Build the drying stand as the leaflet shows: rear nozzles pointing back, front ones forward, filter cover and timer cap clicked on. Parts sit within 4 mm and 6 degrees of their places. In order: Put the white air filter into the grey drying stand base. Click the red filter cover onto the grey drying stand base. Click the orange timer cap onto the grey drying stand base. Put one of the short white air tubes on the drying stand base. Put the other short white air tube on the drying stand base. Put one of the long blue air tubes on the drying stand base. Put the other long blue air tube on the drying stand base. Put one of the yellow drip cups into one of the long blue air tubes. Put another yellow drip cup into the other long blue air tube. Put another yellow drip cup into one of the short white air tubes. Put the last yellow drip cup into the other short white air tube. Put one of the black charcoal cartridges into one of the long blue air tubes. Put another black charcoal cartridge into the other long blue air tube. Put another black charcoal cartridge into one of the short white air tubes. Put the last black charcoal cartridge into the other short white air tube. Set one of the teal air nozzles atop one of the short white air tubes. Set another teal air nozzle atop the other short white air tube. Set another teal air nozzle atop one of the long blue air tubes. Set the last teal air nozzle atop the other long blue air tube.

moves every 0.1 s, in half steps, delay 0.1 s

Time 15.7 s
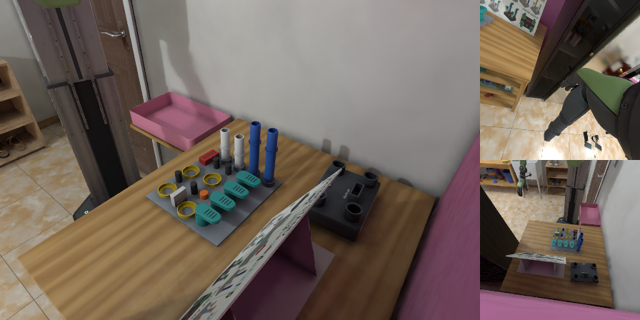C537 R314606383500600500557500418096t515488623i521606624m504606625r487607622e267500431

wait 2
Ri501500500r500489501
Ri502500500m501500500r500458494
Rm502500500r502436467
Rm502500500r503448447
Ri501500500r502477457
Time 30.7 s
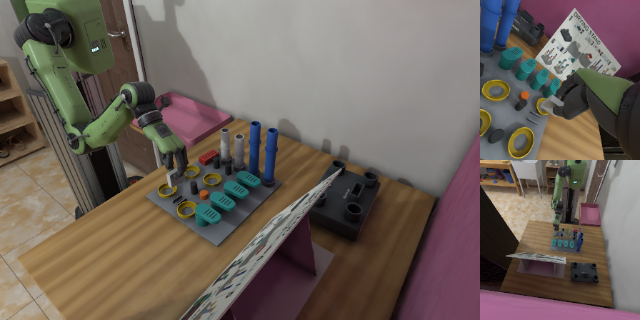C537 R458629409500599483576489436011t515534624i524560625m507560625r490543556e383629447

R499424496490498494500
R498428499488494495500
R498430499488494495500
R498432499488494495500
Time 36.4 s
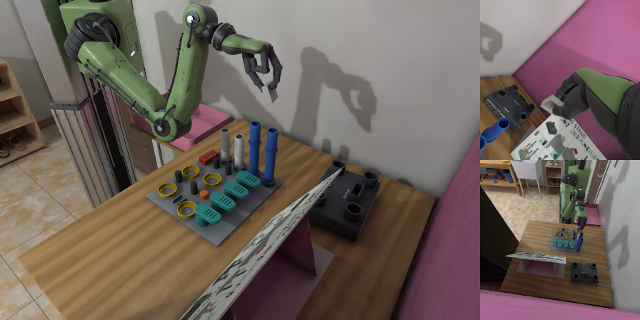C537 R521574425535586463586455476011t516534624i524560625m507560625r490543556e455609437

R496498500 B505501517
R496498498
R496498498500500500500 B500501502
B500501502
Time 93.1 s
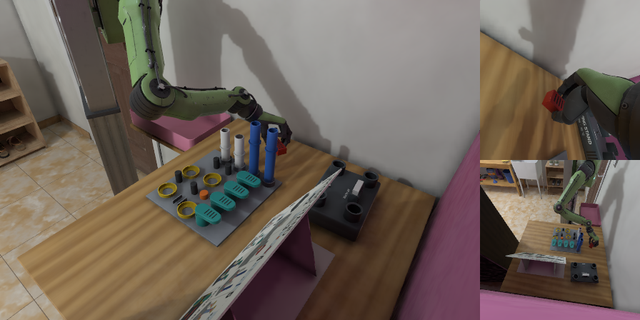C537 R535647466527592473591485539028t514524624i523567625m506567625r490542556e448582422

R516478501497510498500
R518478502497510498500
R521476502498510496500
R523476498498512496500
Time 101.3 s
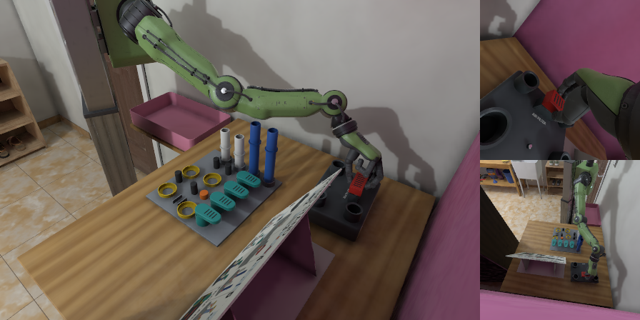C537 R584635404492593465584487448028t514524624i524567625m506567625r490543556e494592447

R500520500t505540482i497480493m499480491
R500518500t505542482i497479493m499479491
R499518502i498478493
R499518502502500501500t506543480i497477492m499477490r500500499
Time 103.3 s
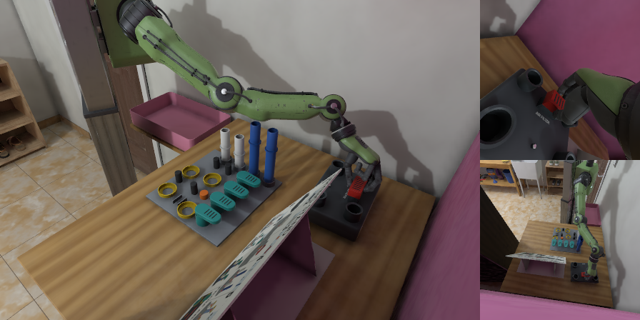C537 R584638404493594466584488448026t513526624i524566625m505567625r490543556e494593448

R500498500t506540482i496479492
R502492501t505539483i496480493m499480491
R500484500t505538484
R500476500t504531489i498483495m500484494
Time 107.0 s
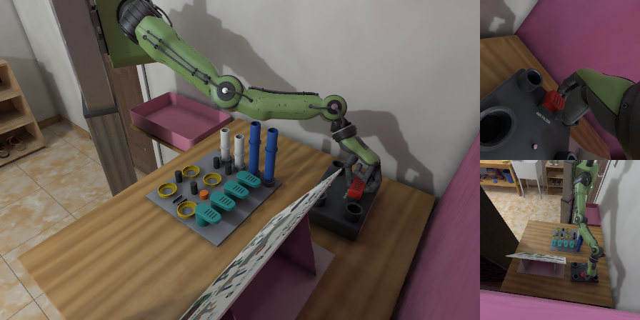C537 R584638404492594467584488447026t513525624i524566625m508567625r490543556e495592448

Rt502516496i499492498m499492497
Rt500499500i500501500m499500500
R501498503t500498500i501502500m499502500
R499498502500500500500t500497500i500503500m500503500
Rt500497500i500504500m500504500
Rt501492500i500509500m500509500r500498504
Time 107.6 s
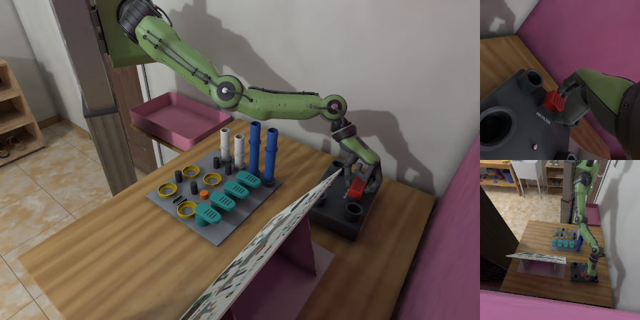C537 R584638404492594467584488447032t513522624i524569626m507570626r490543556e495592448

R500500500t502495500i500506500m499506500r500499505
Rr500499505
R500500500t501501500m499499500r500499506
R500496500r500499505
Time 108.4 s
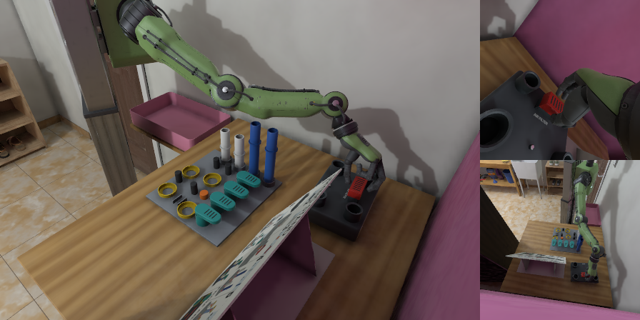C537 R584635404492594467583488446043t515517624i524576626m506575626r490540565e495591448

R501468503t501506500i499496500m500496499r500500499
R500480504500500500500t500502500i500498500m500499500r500500501
R499488509499498502500t501508499i500496500m500496499r500500499
R499490509t500499500i500501500m500501500r500500501
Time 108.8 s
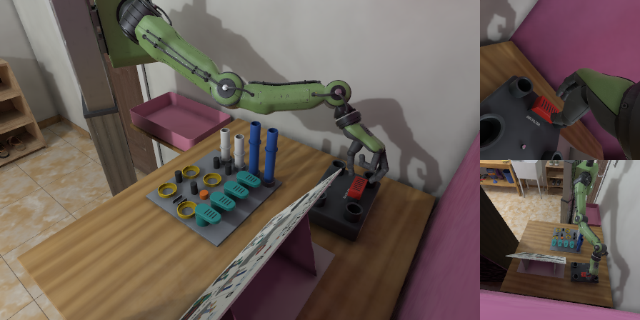C537 R584628405491594467583489446037t515521624i523573625m506573625r490540565e495589447

R500492512497496501500i500501500
R500496512497496501500
R502496513497496501500
R502498513497496501500
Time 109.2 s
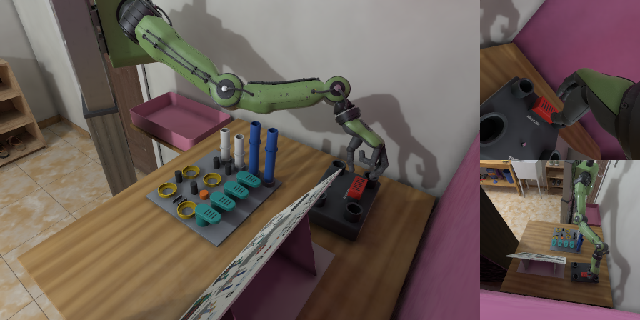C537 R584627407491593465585489448038t515520624i524574625m506574625r490540566e495590447

R502498513497496501500
R502500513498496499500
R504500514498496499500
R503502515500496500500
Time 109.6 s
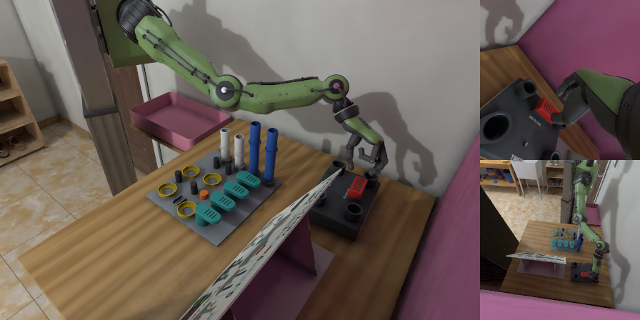C537 R585626409492593463586488451039t515520624i524574625m506574625r490540566e494592447

R502504513499496502500
R500504512497496501500
R501502510498496499500
R500502507
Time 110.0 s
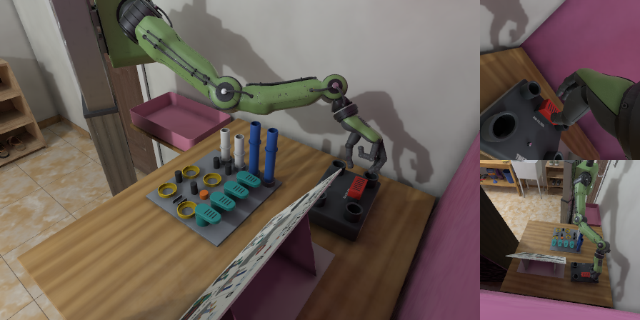C537 R585627412493592462588488453039t515520624i524574625m506574625r490540566e494593447

R501500505
hold
hold
hold
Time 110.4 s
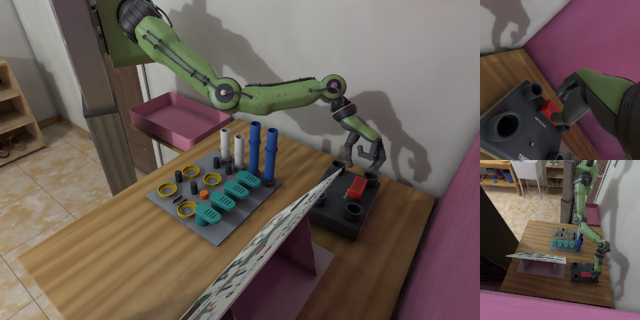C537 R585627413494592462588487454039t515520624i524574625m506574625r490540566e493594448

hold
R500494500e502492501
R501484503e502480501
R499470502e500468500
R499460502e500460500
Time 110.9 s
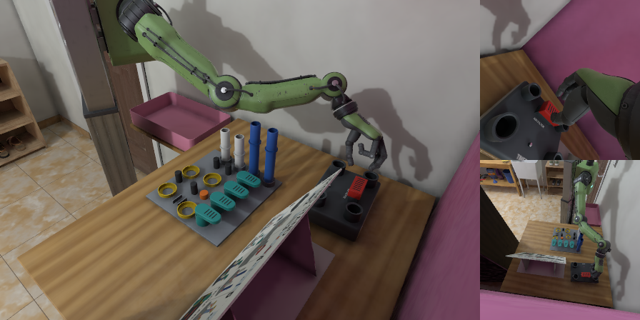C537 R586625413494592462588487454039t515520624i524574625m506574625r490540566e493592448

R500450500e502454501
R500444500e503452499
R500448500e501452498
R500450500e500454500
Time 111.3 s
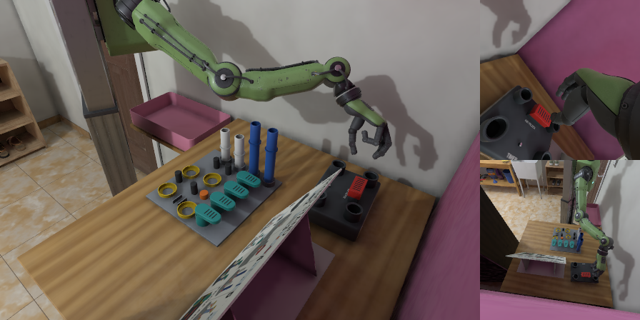C537 R585615413494592462588487454039t515520624i524574625m506574625r490540566e494583448

R500456500e500456500
R500458500e500458500
R500460500e500458500
R499458502e500458500
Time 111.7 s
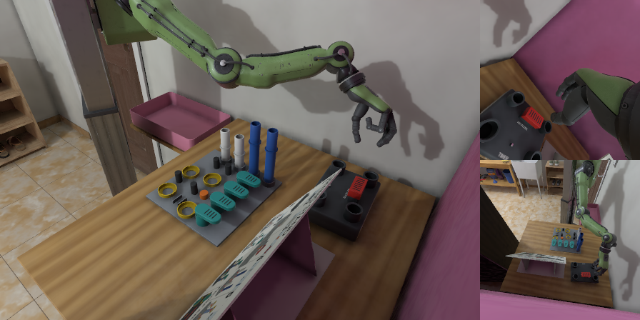C537 R586605413494592462588487454039t515520624i524574625m506574625r490540566e494574448

R499456502e500456500
R497456501e500456500
R500454500e500454500
R500454500500498500500e500454500
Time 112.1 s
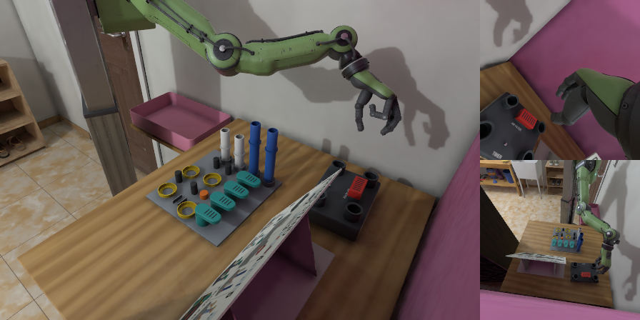C537 R585596413493592462588487454039t515520624i524574625m506574625r490540566e494565448

R500452500e500454500
R499454502e500454500
R499454502e500454500
R498462499e499456502
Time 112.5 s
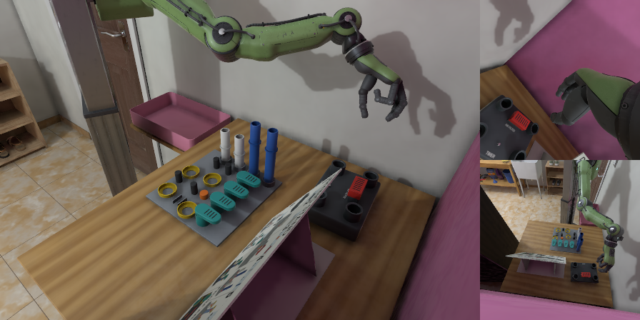C537 R586587413494592462588487455039t515520624i524574625m506574625r490540566e494555448

R498472499e499464502
R500486500
hold
hold
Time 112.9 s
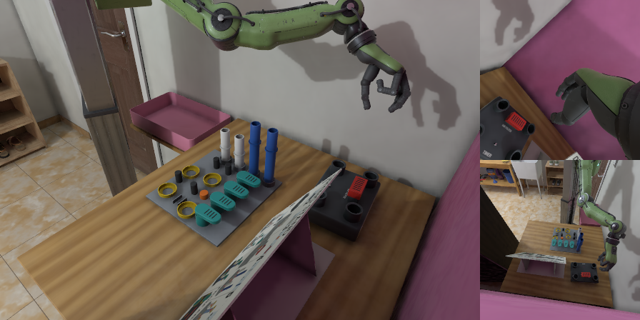C537 R585582413494592462588487455039t515520624i524574625m506574625r490540566e493548448

hold
hold
R498500499
R502510497498498496500
R507526492496494491500
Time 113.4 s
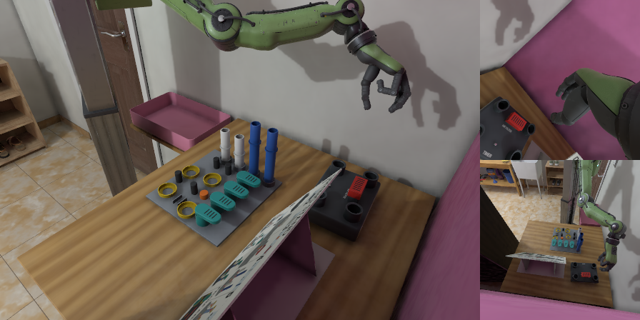C537 R586582413494592462588487455039t515520624i524574625m506574625r490540566e493548448

R509542484493488484500
R506554478489482480500
R499558474487478478500
R492556474489476480500
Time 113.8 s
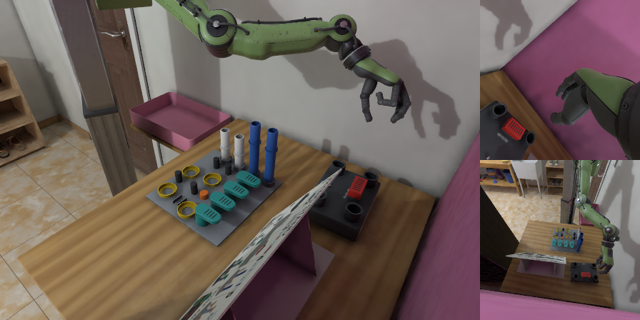C537 R588590410506590457590476463039t515520624i524574625m506574625r490540566e489552445

R485552475490472482500
R477550477489470487500
R471546478487468490500
R465544481490466494500
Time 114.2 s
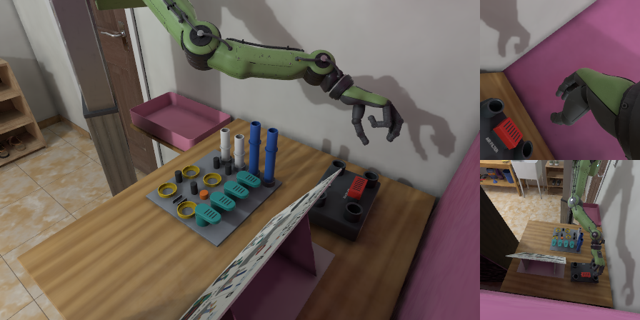C537 R585601404525585453591463483039t515520624i524574625m506574625r490540566e478556437

R459542483490466497500
R453540486490466501500
R448536490489466503500
R445536495490464506500
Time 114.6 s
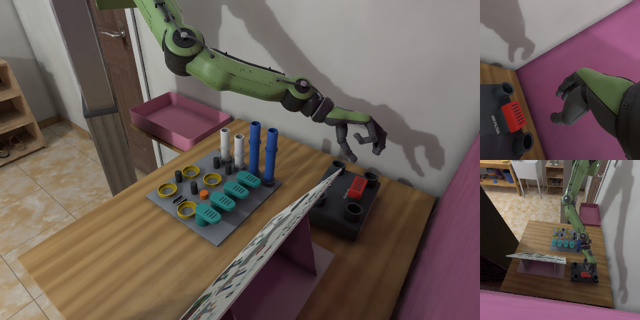C537 R578609401539580455591460508039t515520624i524574625m506574625r490540566e468556429

R441534498491464507500
R438534498492464509500
R434530501494466510500
R432530504495466513500
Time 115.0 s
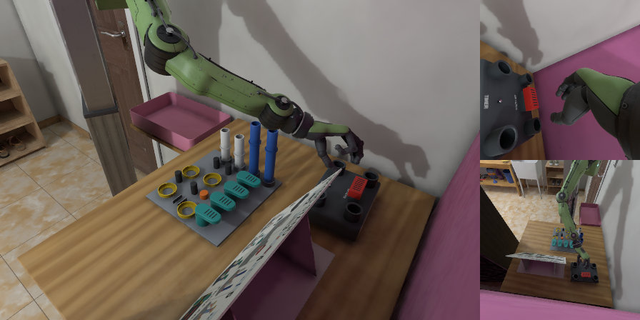C537 R567616400546579460588466534039t515520624i524574625m506574625r490540566e460553422

R429528507496466514500
R426530507495466516500
R423528508497468517500
R419528511499468518500
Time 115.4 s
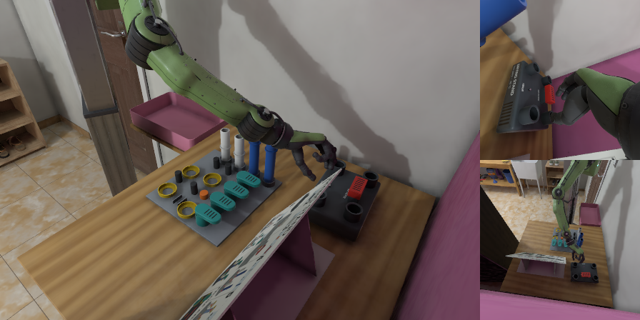C537 R552623401547582469580475555039t515520624i524574625m506574625r490540566e454547416

R417526514500468519500
R412526515501470522500
R408524518503470523500
R404524518505472524500
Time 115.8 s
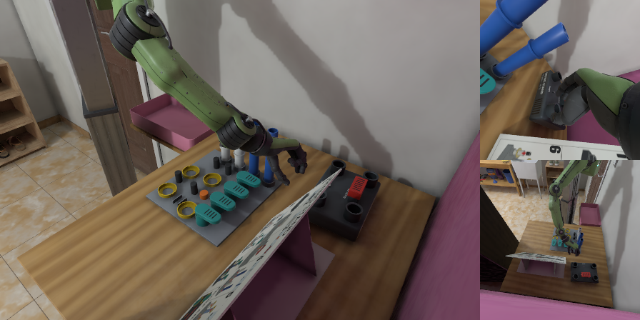C537 R535629404542588478568485572039t515520624i524574625m506574625r490540566e450541412

R400524520505474524500
R397522521506476525500
R395520521509478524500
R393518520511482525500
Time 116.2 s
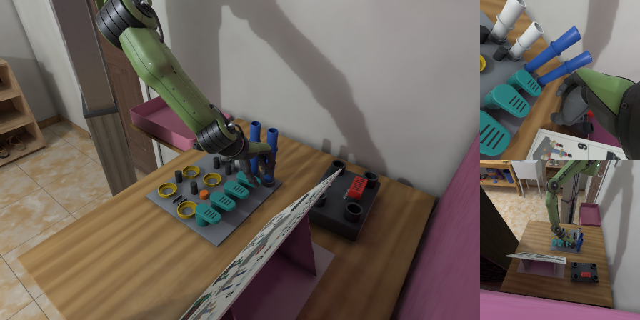C537 R517634407532594487556492582039t515520624i524574625m506574625r490540566e447535409

R392518522513488526500
R395518521513496526500
R402520521512506523500
R410524519511514520500
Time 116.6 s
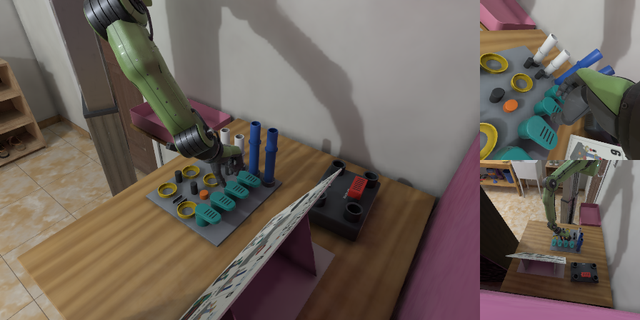C537 R492639413514599498548495588039t515520624i524574625m506574625r490540566e443531407

R431528515508524514500
R454530510506530510500
R476530505502530504500
R490526501501524503500
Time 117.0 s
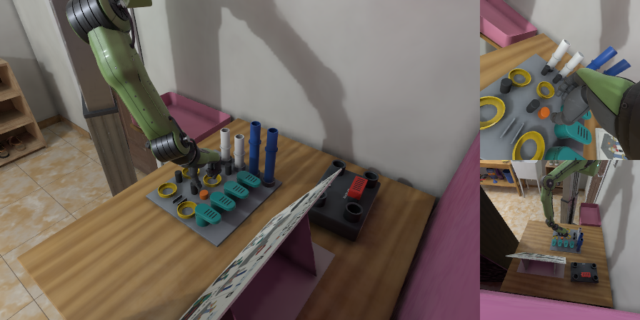C537 R477645416503600503561496579039t515520624i524574625m506574625r490540566e434534407

R497520501500518500500
R500514500500514500500
R500508500
hold
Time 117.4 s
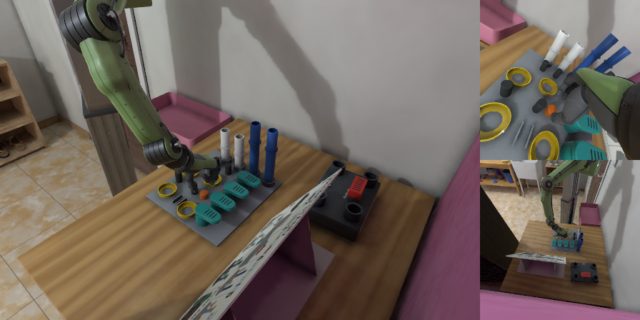C537 R475649416503600503572496569039t515520624i524574625m506574625r490540566e429538408

hold
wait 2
R502506501500506500500
R503512502500512500500
R503520502500518500500
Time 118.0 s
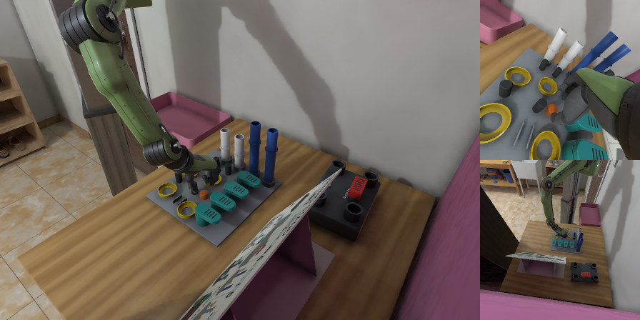C537 R475650416503600503573496568039t515520624i524574625m506574625r490540566e428539409

R502526501500522500500
R500526500500522500500
R500524500500518500500
R500518500499514502500
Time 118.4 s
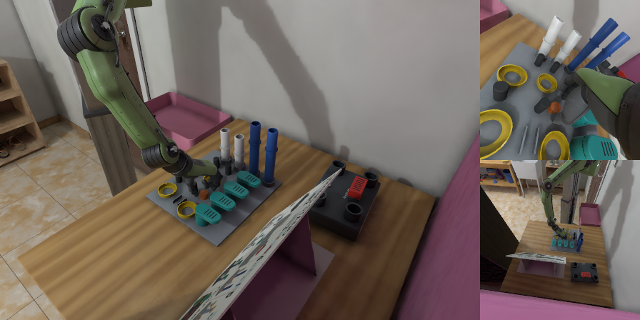C537 R476655416504600503582496556039t515520624i524574625m506574625r490540566e425544411

R502512501499510502500
R500508500
hold
R500500500
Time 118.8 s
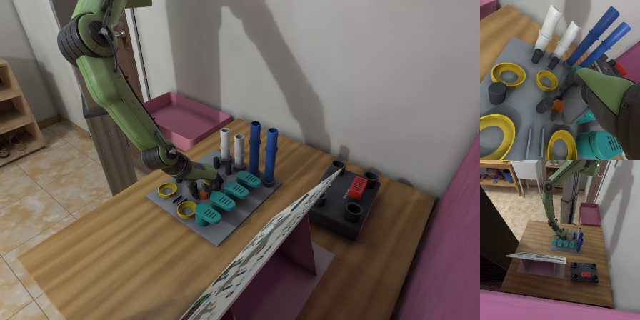C537 R476657416503600502587496550039t515520624i524574625m506574625r490540566e423547412

Rt500504500i500496500m500496500
Rt500505500i500495500
R500500500500500500500i500495500m500496500
Rt500504500i500495500m500496500
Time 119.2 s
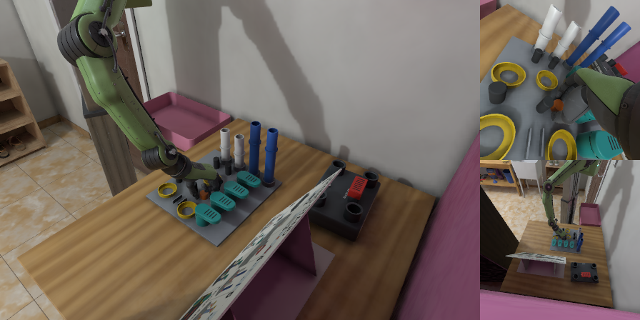C537 R476657416503600502587496550031t515524624i524570625m506570625r490540566e423547412

Rt500504500i500495500m500496500
Ri500495500m500496500
Rt500504500i500495500m500496500
Rt500499500i500499500m500496500
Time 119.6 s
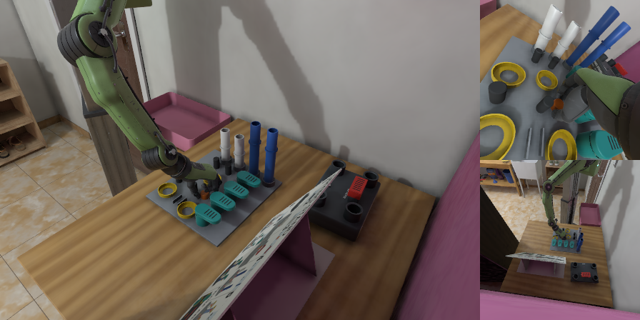C537 R476657416503600502587496550023t515527624i524565626m506566625r490540566e423547412

Rm500495500
Rt500506499i499496499m500499500r500500499
Rt501516496i499492498m500496498r500500497
Rt501519495i499491497m500495497
R499500502500498500500r500500497
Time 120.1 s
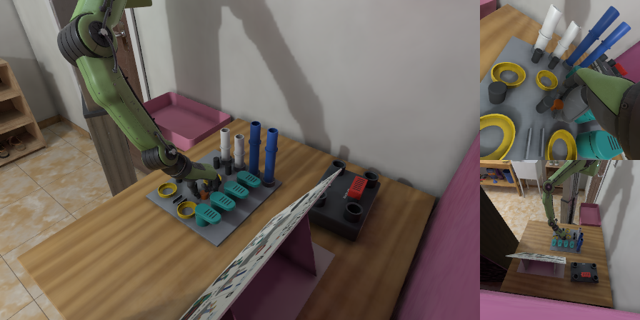C537 R476657416503600502587496550021t515527624i524563626m506564625r490540565e423547412

R499494502500494500500t502517495i498490497m500493497r500500497
R500486500500490500500
R500478500500482500500t503518495r500500497
R500474500500478500500m499492497r500501497
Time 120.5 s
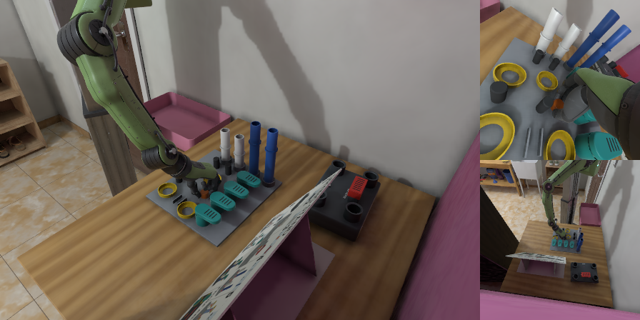C537 R476656416503600502585496553020t514529624i524563625m507564625r490540561e424545412

R502472501500478500500
R500476500500480500500t503519494i499489497r500501497
R499482502500486500500
R499488502502490501500t502520494r500501498
